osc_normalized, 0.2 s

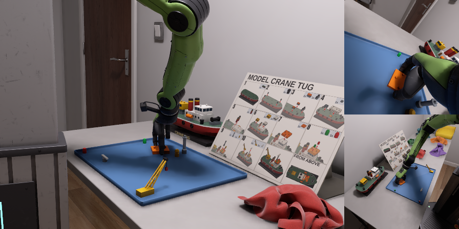R 197 -455 18, 0 0 -100, 99 -17 0, 57, tips 15 10 124, 24 84 125, 6 81 125, -10 40 66. Base. Camera -940 -74 397, 92 -34 -22, -34 -94 2

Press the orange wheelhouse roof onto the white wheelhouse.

[0.000, 0.000, 0.000, 0.000, 0.000, 0.000, 0.01, 0.000, 0.014, 0.000, 0.001, -0.019, 0.000, 0.000, -0.020, 0.000, 0.000, 0.000, 0.000, 0.000, 0.000, 0.000]
